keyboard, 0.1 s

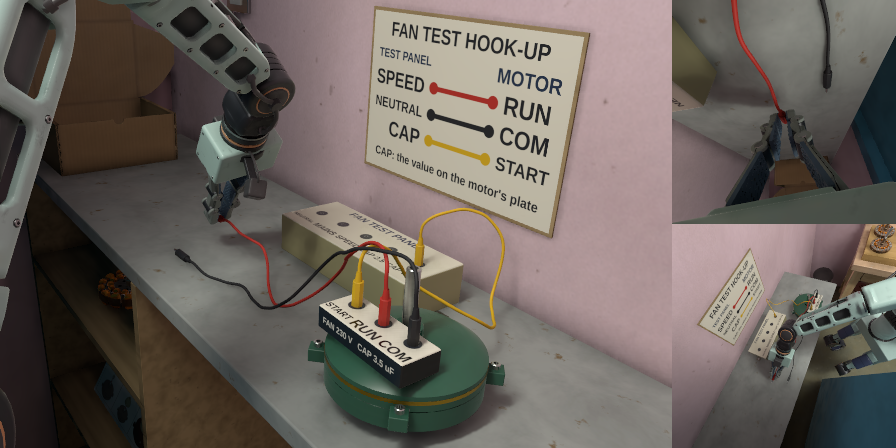R -164 365 943, -28 80 52, -79 12 -61, 11. Base. Camera 429, 2 38 93, 100 -5 0

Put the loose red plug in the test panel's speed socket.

> d7 r8 s3 k2 q2 l3 x10
